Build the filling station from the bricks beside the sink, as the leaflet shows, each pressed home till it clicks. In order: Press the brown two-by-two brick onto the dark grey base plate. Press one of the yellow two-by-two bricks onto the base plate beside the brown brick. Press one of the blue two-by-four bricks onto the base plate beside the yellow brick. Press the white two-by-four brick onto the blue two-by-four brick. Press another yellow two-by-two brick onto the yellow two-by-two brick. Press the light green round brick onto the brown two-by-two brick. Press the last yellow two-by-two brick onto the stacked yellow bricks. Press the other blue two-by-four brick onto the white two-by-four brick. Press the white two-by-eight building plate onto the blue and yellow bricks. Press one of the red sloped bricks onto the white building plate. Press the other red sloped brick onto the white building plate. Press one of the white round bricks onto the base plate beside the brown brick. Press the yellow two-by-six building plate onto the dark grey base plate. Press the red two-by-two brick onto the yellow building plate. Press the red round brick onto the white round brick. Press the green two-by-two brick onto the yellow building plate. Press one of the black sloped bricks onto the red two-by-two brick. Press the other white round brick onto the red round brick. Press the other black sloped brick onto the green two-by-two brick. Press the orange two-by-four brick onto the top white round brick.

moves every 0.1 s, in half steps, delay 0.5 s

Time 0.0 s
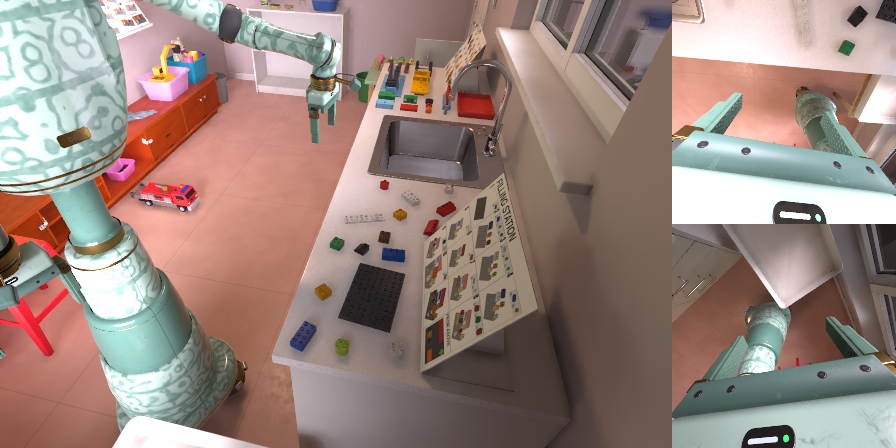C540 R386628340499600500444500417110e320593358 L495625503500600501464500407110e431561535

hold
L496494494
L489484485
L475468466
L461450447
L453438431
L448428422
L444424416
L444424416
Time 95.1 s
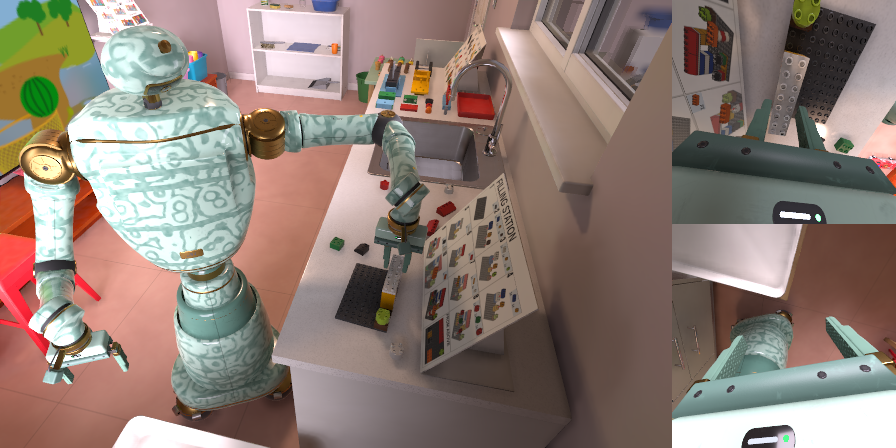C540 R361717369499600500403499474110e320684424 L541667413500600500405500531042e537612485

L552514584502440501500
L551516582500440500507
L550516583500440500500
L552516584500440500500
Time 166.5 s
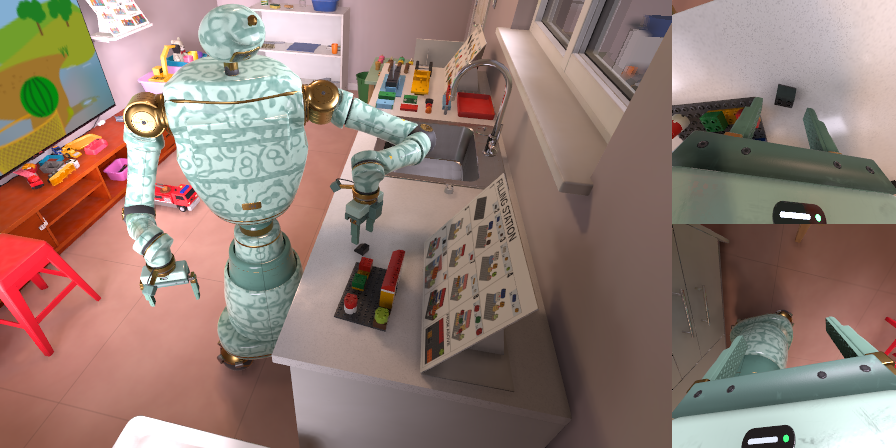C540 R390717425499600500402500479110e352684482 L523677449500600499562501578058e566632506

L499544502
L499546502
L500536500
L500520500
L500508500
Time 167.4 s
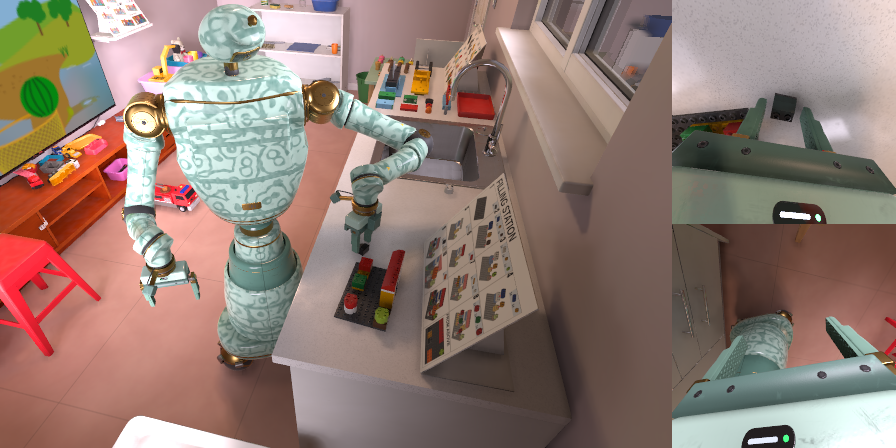C540 R390717425499600500402499479110e352684482 L523687450500600500562500578048e565636508

L499498502500500500460
L500500500500500500460
L500500500500500500490
L500486500500500500490
L500462500500500500490
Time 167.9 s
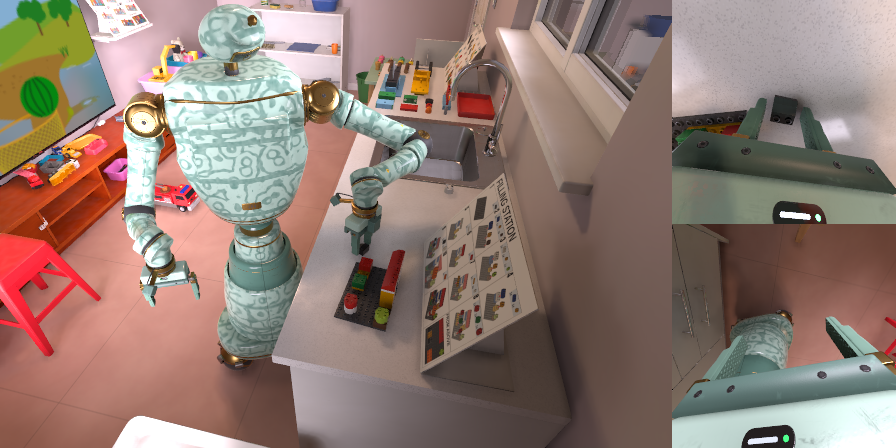C540 R390717425499600500402499479110e352684482 L523688450500600500562500578048e565637508

L500434489500492500500
L503412471502480501500
L504418443502470501500
L507446416500464500500
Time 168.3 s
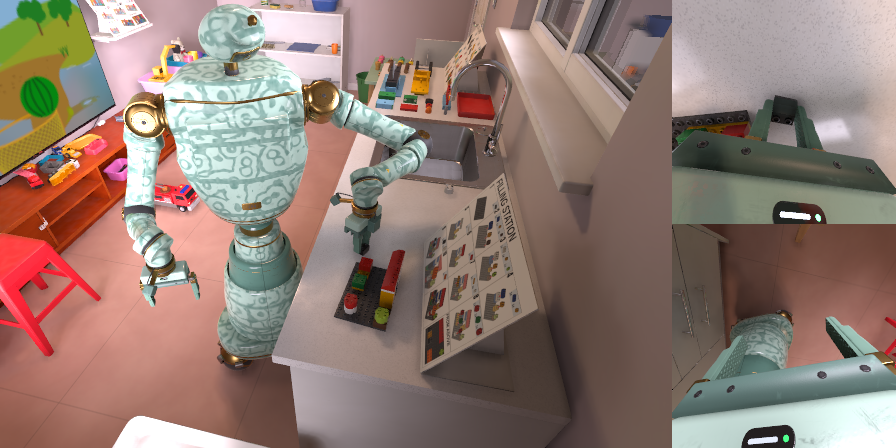C540 R390717425499600500402499479110e352684482 L523688450500600500562500578030e565637508

L505490420500466500500
L503530447500472500500
L501548477498482499500
L500544494
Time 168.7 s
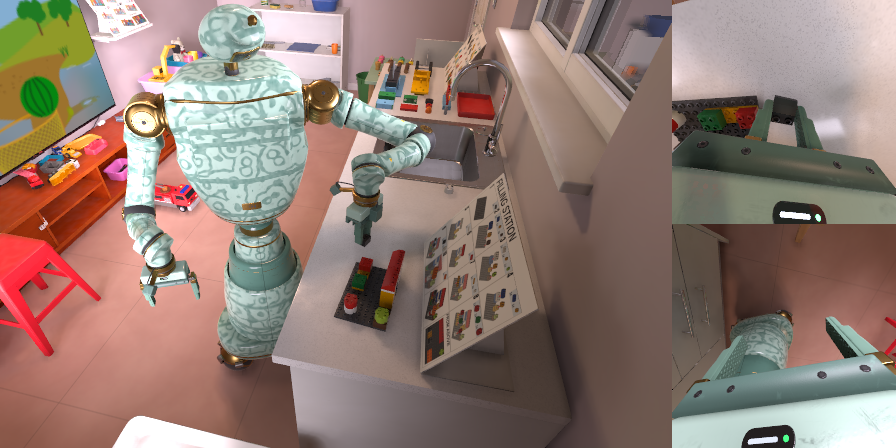C540 R390717425499600500402499479110e352684482 L523675447500600500557500582030e566631504

L500528500
hold
hold
hold
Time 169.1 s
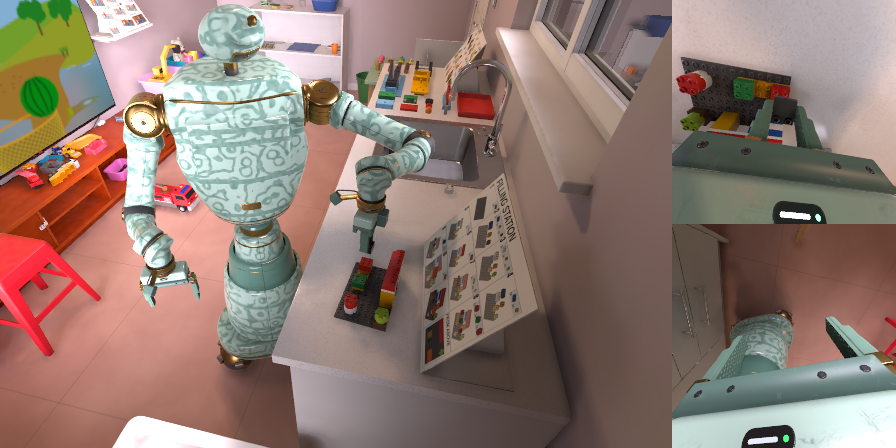C540 R390717425499600500402499479110e352684482 L524671431499600501535499594030e562630491

hold
hold
hold
hold
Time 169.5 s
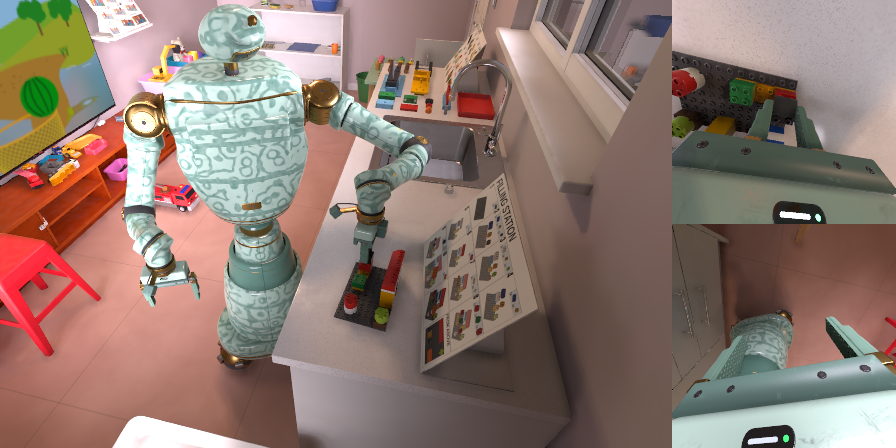C540 R390717425499600500402499479110e352684482 L525678430500600500532500595030e561634492

L499502502
L500506500
L498508499
L498508499e496512500
L500512500
L499516502
L499522502
L499524502
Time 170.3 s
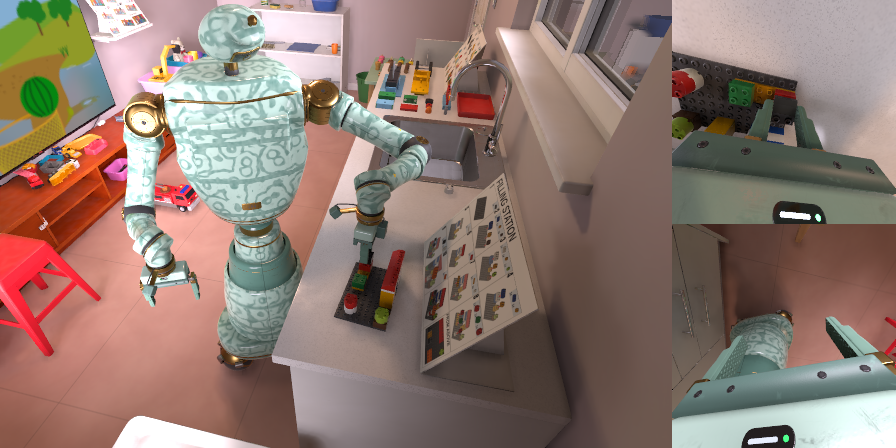C540 R390717425499600500402499479110e352684482 L525678431500600500532500595030e561634492

L499526502
hold
hold
hold
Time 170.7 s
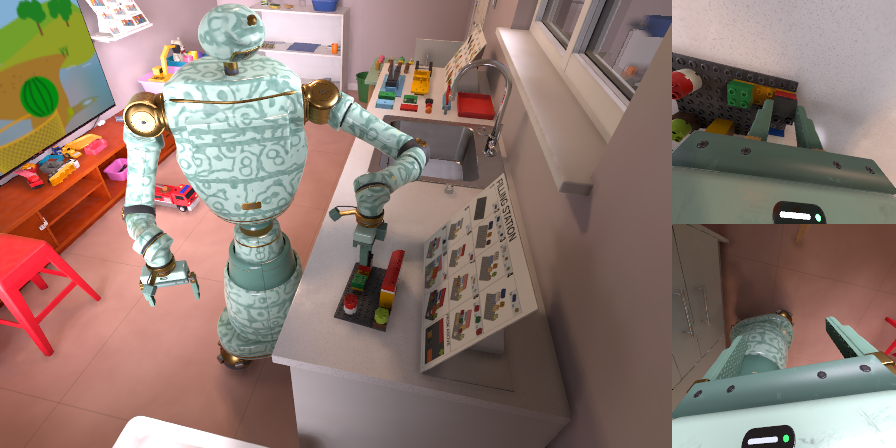C540 R390717425499600500402500479110e353684482 L524680430500600500532500595030e560636492

L499510502
L499502502502500501511
L499500502
hold
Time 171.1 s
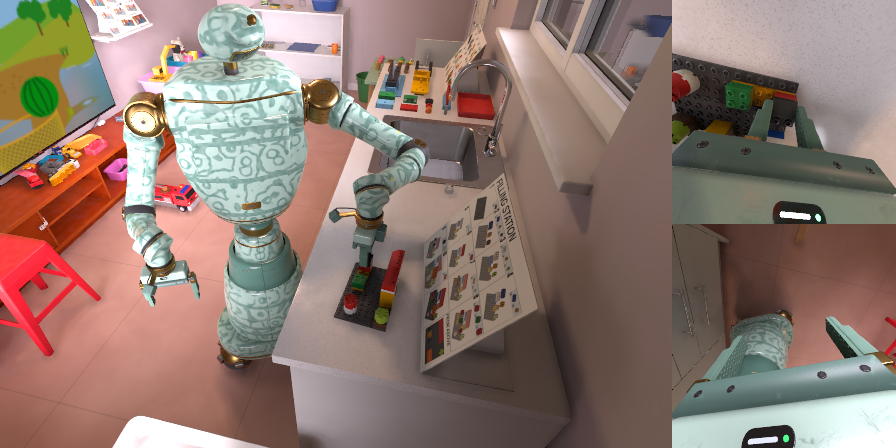C540 R390717425500600500402500479110e353684482 L524681430500600499532500595031e560637492

hold
hold
hold
L501474503
L505446509500498500500
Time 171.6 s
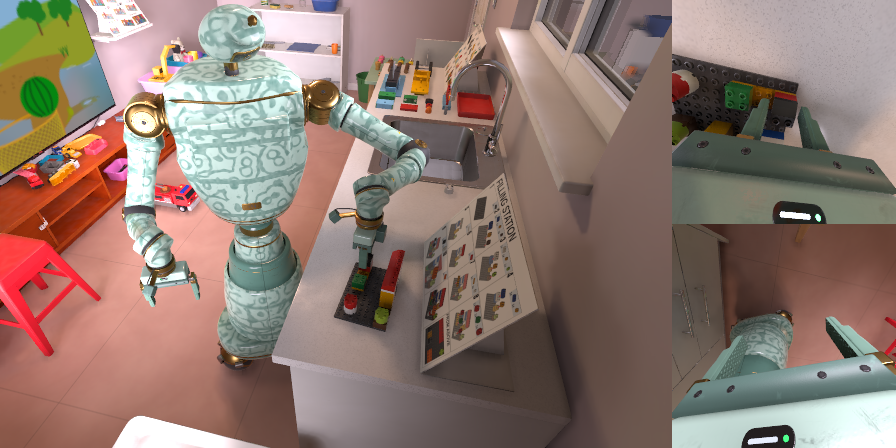C540 R390717425499600500402499479110e352684482 L524681430500600500532500595041e560636492

L525428530500490500500
L543428553500482500504
L562450575500474500500
L572476588502468501503
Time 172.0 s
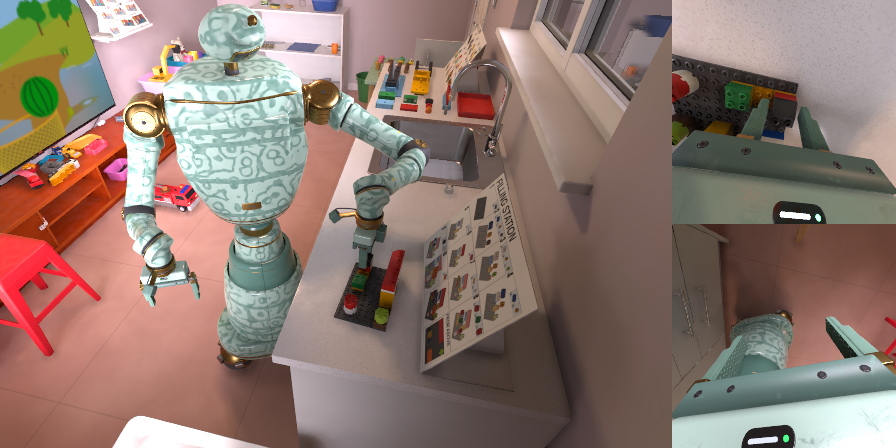C540 R390717425499600500402499479110e352684482 L524681431500600500532500595041e560636492

L576492592502466501500
L576502594502464501503
L578504595502460501500
L578502593502458501503
